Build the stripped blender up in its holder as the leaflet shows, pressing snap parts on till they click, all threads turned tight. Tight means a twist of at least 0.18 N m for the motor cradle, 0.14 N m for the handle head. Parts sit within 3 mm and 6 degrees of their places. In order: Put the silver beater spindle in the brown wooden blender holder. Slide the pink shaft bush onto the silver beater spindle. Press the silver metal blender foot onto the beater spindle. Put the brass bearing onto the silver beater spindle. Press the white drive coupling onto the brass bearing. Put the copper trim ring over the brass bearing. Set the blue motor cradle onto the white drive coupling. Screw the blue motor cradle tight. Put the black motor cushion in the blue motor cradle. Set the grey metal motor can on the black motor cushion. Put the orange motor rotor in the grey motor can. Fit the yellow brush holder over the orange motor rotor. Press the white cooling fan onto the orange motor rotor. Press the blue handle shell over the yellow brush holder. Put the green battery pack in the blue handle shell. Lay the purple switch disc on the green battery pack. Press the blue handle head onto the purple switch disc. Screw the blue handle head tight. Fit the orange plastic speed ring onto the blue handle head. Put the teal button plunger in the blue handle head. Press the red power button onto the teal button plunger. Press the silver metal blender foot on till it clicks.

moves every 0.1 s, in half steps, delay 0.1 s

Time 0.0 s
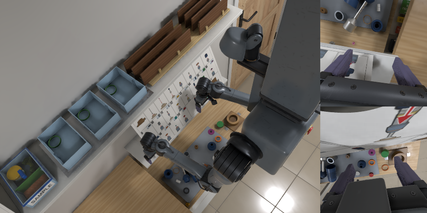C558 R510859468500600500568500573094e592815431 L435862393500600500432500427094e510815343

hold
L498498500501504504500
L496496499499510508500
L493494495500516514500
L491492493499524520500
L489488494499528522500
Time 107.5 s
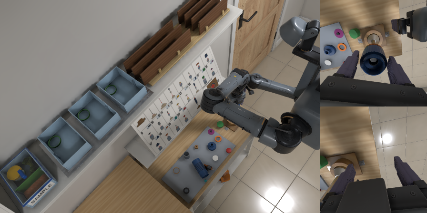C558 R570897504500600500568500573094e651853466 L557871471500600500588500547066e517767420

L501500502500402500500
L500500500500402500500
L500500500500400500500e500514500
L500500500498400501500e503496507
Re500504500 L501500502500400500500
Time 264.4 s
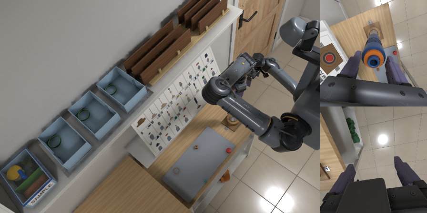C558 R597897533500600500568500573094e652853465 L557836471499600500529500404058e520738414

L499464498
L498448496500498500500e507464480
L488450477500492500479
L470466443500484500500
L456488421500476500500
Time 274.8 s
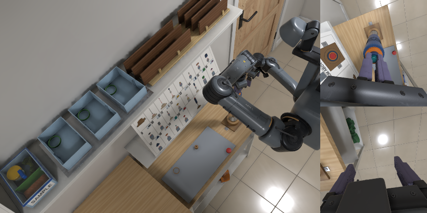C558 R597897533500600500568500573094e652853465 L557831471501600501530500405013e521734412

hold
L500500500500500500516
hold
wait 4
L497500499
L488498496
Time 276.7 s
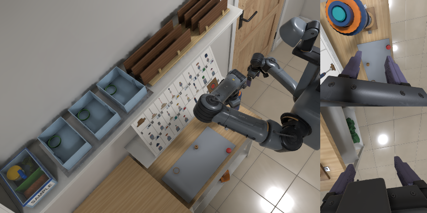C558 R597897533500600500568500573094e651853465 L545845449501600500544500410055e509741395

L498586453500484500500
L496584454500484500500
L495586452500484500500
L495586452501486502500e482578473
L498586453500486500500e483592459
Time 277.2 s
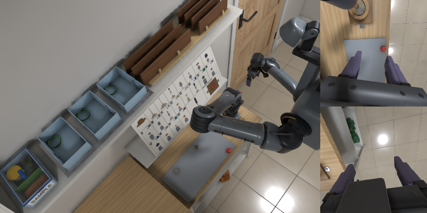C558 R597897533500600500568500573094e651853465 L544869436501600500557500418055e503758391

L498584453500484500500e490588456
L495584452500484500500e496574458
L496584454500486500500e498576449
L496584454501486502500e503572451
L499568461501488502500e504550464
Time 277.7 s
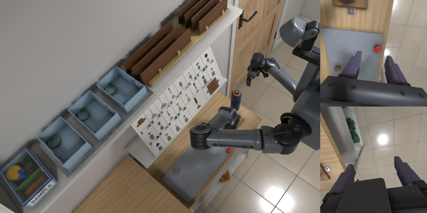C558 R597897533500600500568500573094e651853465 L543893423501600500568499427055e501781379

L498546475500490500500e505536472
L497524488
hold
L500500500
hold
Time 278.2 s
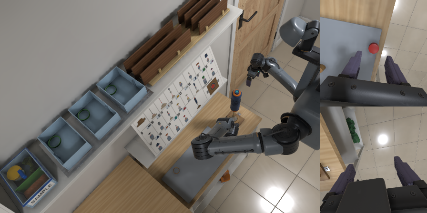C558 R597897533500600500568500573094e652853465 L543904417500600500573500432055e502790373

hold
hold
hold
L501500502
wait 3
L500516500
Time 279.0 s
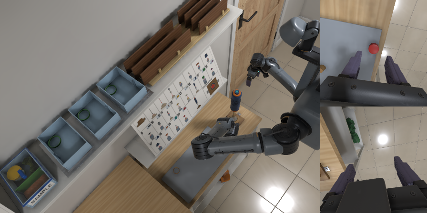C558 R597897533500600500568500573094e652853465 L543904417500600500573500432055e502790373

L500534500
L500552500
L500562500e513544499
L501554497501500502500e515548489
L501538497
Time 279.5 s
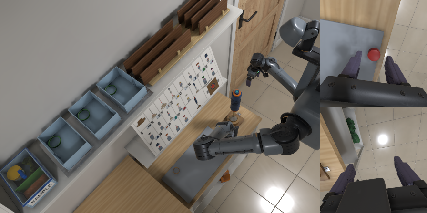C558 R597897533500600500568500573094e652853465 L543916417500600500573500432055e504797374

L497526499
L499516503
L500508500
hold
hold
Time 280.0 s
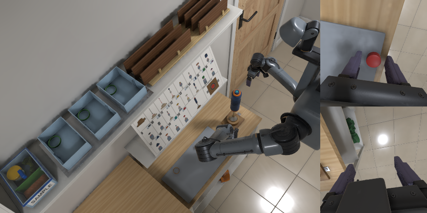C558 R597897533500600500568500573094e652853465 L543922417500600500573500432055e506802374

L501500502502500499460
L501500502500500500460
L500500500500500500460
hold
L499500498500500500460
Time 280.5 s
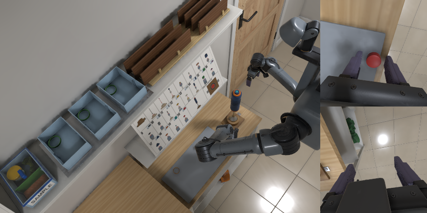C558 R597897533500600500568500573094e652853465 L543922417500600501573501432045e506802374

L500500500500500500462
L500500500
hold
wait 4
L500488500
L500474500
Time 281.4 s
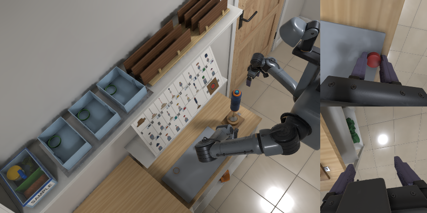C558 R597897533500600500568500573094e652853465 L543922417500600501573501432031e506802373

L500458500
L500448500
L500438506500502500500
L502430514497506499500
L506420530497510499500
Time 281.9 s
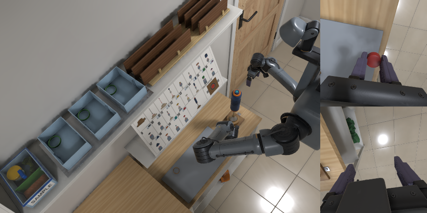C558 R597897533500600500568500573094e651853465 L543909418500600501573501432031e504796371

L507412543500512500500
L509408548500514500500
L509408546498516501500e494444548
L509408546498516501500
L507408547500516500500
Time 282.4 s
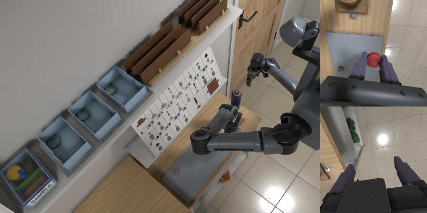C558 R597897533500600500568500573094e652853465 L545885428500600501564501423031e501783379

L509410546499514498500e504422546
L509408546500514500500e509408546
L507408549500516500500e516406543
L509410546497516499500e519412535
L509408546500514500500e528406531
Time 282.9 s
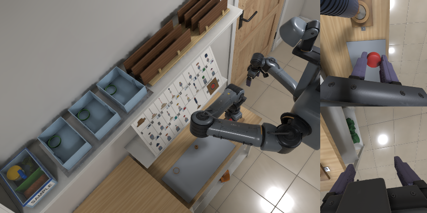C558 R597897533500600500568500573094e652853465 L547860441500600501552501415031e503761391

L509406546500514500500e529414523
L507408549500516500500e527428519
L508412551499516498500e536424519
L510420561500516500500e542430528
L511434569500516500500e540452538
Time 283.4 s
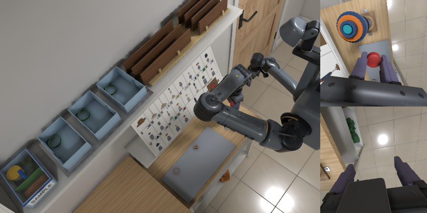C558 R597897533500600500568500573094e652853465 L550834455500600500539500408031e511738397

L512462564500514500500
L509488553500510500500
L506500530
hold
hold
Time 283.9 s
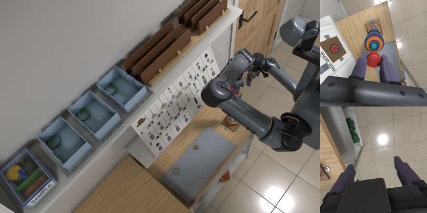C558 R597897533500600500568500573094e652853465 L552825469500600500530500404031e519732407

hold
hold
hold
L510502502
L520506507
L523516508
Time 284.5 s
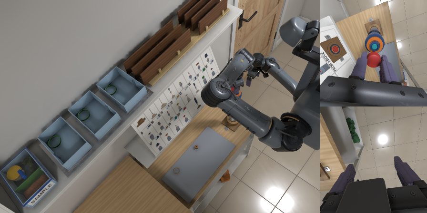C558 R597897533500600500568500573094e652853465 L553825469500600500530500405031e519732408

L520524507
L510524504
L503522501
L500518500
L500516500
